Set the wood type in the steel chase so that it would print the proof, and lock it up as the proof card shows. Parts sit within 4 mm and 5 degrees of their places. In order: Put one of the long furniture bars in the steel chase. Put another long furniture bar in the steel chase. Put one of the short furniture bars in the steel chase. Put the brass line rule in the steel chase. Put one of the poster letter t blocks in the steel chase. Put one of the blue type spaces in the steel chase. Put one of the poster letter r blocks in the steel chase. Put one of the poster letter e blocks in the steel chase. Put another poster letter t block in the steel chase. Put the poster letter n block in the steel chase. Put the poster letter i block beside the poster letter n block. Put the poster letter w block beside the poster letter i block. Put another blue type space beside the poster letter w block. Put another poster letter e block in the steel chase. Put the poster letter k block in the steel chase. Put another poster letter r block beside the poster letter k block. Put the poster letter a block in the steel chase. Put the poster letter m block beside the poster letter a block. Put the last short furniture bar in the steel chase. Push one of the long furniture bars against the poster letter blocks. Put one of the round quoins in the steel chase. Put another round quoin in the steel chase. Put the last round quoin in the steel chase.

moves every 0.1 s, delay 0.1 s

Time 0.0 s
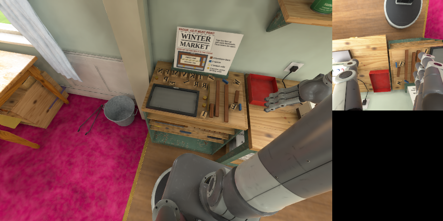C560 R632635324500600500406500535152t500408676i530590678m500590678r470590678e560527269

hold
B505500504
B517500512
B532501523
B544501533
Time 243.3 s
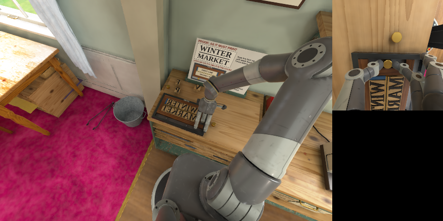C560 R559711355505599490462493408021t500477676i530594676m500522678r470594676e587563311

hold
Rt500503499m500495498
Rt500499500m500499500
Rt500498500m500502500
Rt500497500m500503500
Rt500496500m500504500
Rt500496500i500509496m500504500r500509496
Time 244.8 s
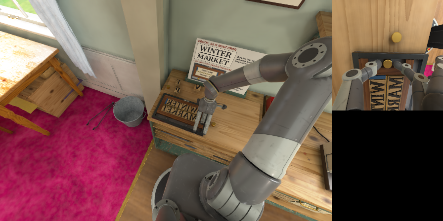C560 R559710355505599490462493408032t500471676i530623658m500527678r470623658e587563311

hold
R500495500
R500490500
R501486499
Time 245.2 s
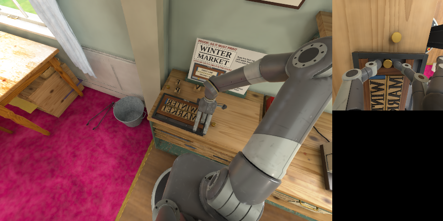C560 R559708355505599490462493408032t500471676i530624657m500527678r470625657e587561310

R502485498500501500500
R507486494500507501500
R515487489500515503500
R525489482500524505500e524491471
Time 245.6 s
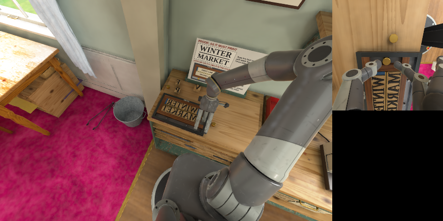C560 R562702353503599490455493411032t500471676i530624657m500527678r470625657e590556304

R531493477500529506500
R528498479500526505500
R519502485501519504500
R509503493501510502500
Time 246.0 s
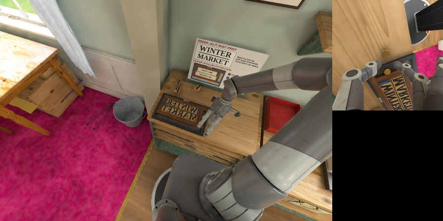C560 R573700345492599492425489435032t500471676i530624657m500527678r470625657e598554292

R503501498500503501500
R501500500
hold
R500502500
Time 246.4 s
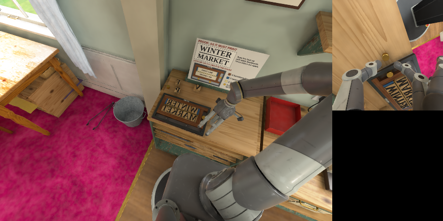C560 R575701343490599493422488439032t500471676i530624657m500527678r470625657e599554291

R500509500
R500518501
R500520501
R500519500
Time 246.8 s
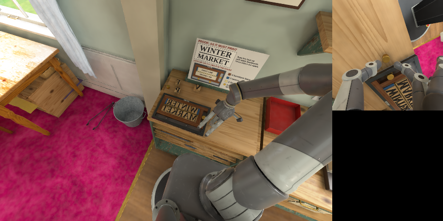C560 R575706344490599492422487439032t500471676i530624657m500527678r470625657e601558295

R500514500
R500509500t500502499m500497500
R500505500t500504499i500499501m500497499r500499501
R500503500t500502500i500501500m500498501r500500499
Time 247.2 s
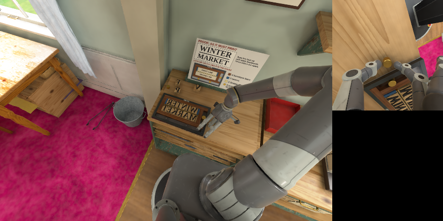C560 R575712343490599492422487439031t500472676i530624657m500526678r470625657e601561298

R500502500t500503500i500500501m500498500r500499501
Rt500505499i500495504m500494499r500496503
Rt500500501i500500499m500499500r500501499
Rt500500501i500502498m500497500r500501499
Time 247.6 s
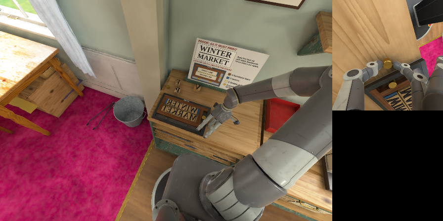C560 R575713344490599493422488439023t500475676i530621660m500522677r470622659e601561298

Rt500501500i500503498r500502498
Rt500506498i500497503m500493498r500496503
Rt500507497i500493506m500492497r500493506
Rt500507498i500493506m500491497r500492506
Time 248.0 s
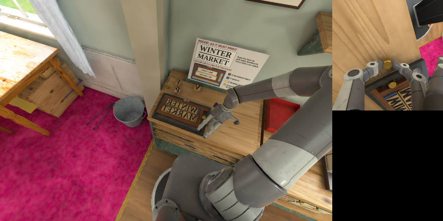C560 R575713344490599493422488439022t500476676i530623659m500521678r470622659e601561298

Ri500492506r500492506
Ri500492506r500492506
Ri500492506r500492505
Ri500492505r500492505
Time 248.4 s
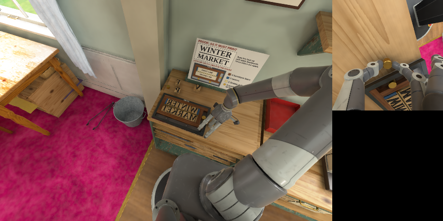C560 R575713344490599493422488439021t500476676i530613666m500521677r470613666e601561298

R500499500i500492505r500492505
R500496500i500492505r500492505
R500493500i500492505r500492504
R500489500r500491504
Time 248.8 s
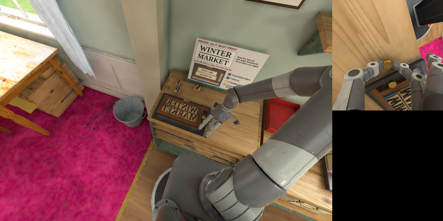C560 R575711344490599493422488439021t500476676i530604672m500521677r470603672e601560297

R500486500
R500484500
R499485499500501500500
R490487499499507500500i500500499r500498501
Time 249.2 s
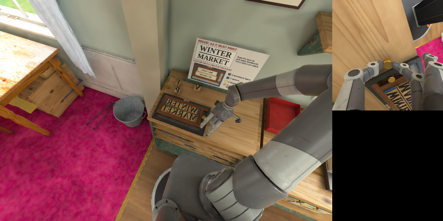C560 R574705344490599493422488439021t500476676i530599675m500521677r470596675e600556293

R479488499499515500500
R465490498500523500500
R455492497500530500500i500496501
R451495497500533500500
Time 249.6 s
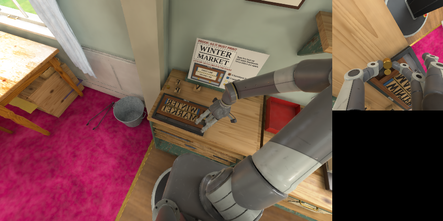C560 R560700343489599496406488469021t500476676i530598674m500521677r470594676e590550295

R450497498500533500500
R453500497500532500500
R457503497500529501500
R463505497500525501500
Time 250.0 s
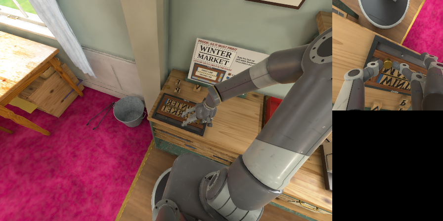C560 R542700342488599501401488512021t500476676i530595676m500521677r470594676e571544301

R471507498500520500500
R481506499500513500500
R492503499
hold
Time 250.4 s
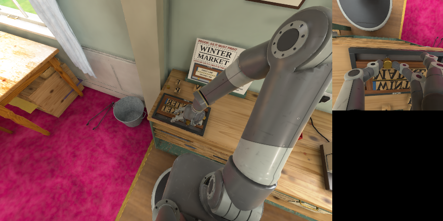C560 R531703342489599504408488537021t500476676i530595676m500521677r470594676e560544304

hold
hold
R499506500
R499511500
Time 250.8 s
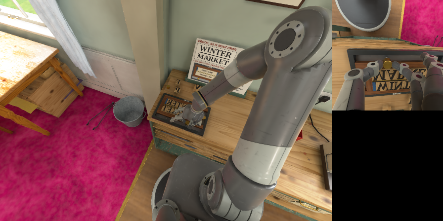C560 R530703341489599504408488537021t500476676i530595676m500521677r470594676e560545306

R499511500
R500509499
R500505499
R501503500
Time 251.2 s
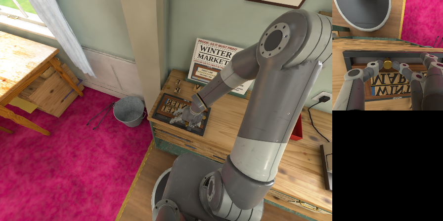C560 R530708341489599504408488537021t500476676i530595676m500521677r470594676e558547309

R500503500
R500504500
R500505499
R499505499
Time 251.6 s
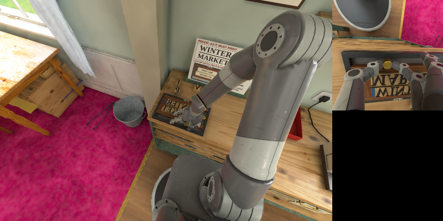C560 R530709342489599504408488537021t500476676i530595676m500521677r470594676e558548310

R499505499500501500500
R500505499
R500505499
R500504500
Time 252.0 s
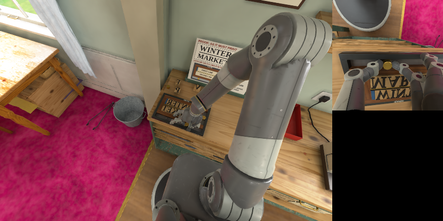C560 R530712341489599504408488538021t500476676i530595676m500521677r470594676e556550312

hold
R500502500
hold
hold
R500500500
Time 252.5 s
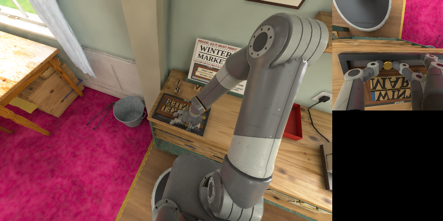C560 R530712341489599505408488538021t500477676i530595676m500521677r470594676e556550312

R500498500
R500497500
R500496500
hold
hold
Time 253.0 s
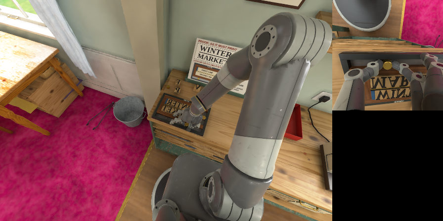C560 R530711341489599505408488538021t500476676i530595676m500521677r470594676e557549311

R500499499
hold
hold
hold
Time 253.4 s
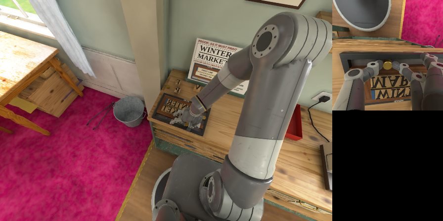C560 R530711341489599505408488538021t500476676i530595676m500521677r470594676e557549311

R500496500
R500491500
R500488500
R500487500
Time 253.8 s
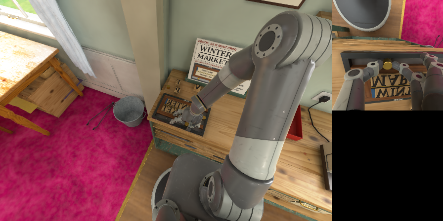C560 R530707341489599505408488538021t500476676i530595676m500521677r470594676e558547308

R500488500
R501491500
hold
hold
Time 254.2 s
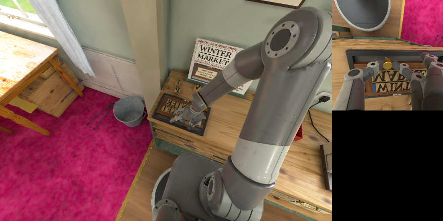C560 R530704341489599505408488538021t500476676i530595676m500521677r470594676e560544305

hold
hold
R510497496
R522496492
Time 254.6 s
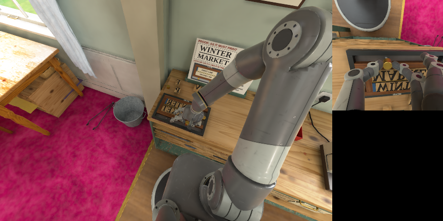C560 R531704341489599504408488537021t500476676i530595676m500521677r470594676e561544304

R535496488
R545497484
R551498483
R553499481
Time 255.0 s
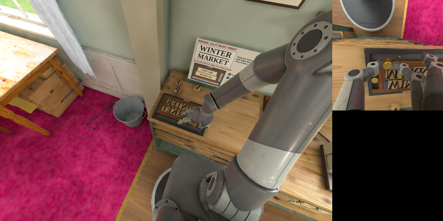C560 R548702335489599505408488537021t500476676i530595676m500521677r470594676e574542296

R554501481
R553502481
R551503482
R547503484
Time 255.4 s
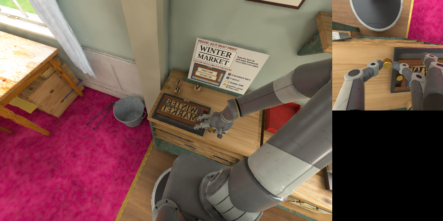C560 R571703327488599505408487537021t500476676i530595676m500521677r470594676e590543285

R538504487
R527506491
R514511496
R504516499
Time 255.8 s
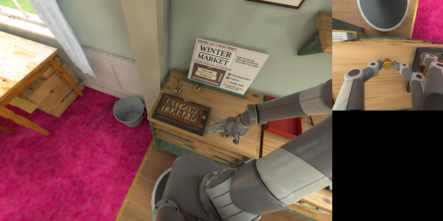C560 R586706322488599505408487537021t500476676i530595676m500521677r470594676e598547280

R500517500
R499514500
R500510500
R500507500t500504499m500494498
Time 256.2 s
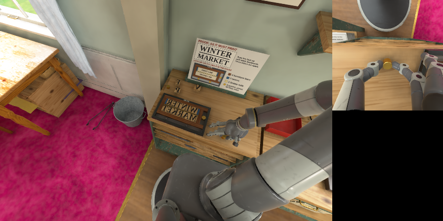C560 R586712322488599504408488538021t500476676i530595676m500521677r470594676e599551286

Rt500501500m500498500
R499502500t500499500m500501500
Rt500497500m500502500
Rt500495500m500503499
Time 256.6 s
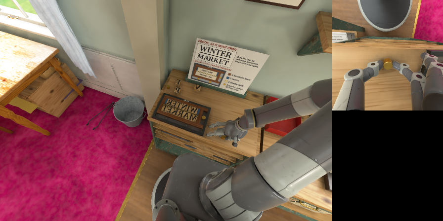C560 R587713322489599504408488538023t500477675i530595676m500523678r470594676e599551287

hold
Rt500494501i500502499m500502500r500502499
Rm500501500
Rt500493502
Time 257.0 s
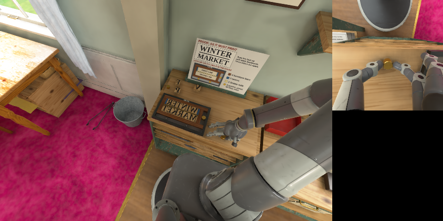C560 R586713322489599504408488537027t500475674i530596675m500526677r470596675e599551287

Rt500493502
Rt500492502
Rt500491502
hold
Rt500490503
R501500500t500490503
R500499500t500490503
R500499500
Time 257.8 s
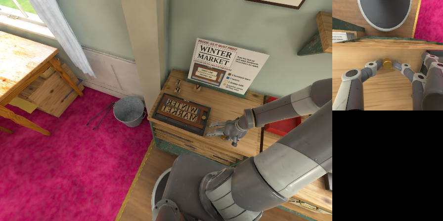C560 R586713322489599504408488537032t500470676i530596675m500526677r470596675e598550287

R500499500t500493502
hold
hold
Rt500504500i500528482m500498501r500529482
Rt500507499m500497501
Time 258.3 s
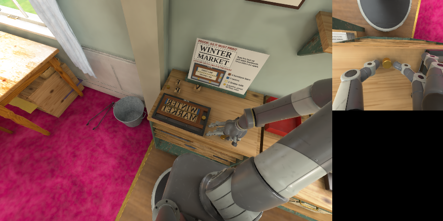C560 R586712322489599504408488537035t500467677i530597675m500526677r470596675e598550287

Rt500508499
Rt500508499m500495500
Rt500507499m500495500
Rt500506500m500495500
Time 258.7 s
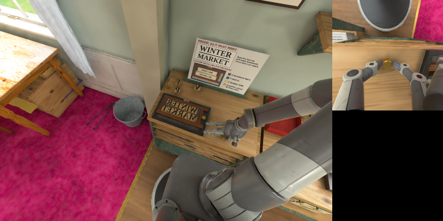C560 R586712322489599504408488538024t500474676i530624657m500522678r470624658e599550287

Rt500503499m500496499
Rt500507497i500496504m500488495r500498501
Rt500512495i500493506m500481492r500494505
Rt500514494m500479491r500491508
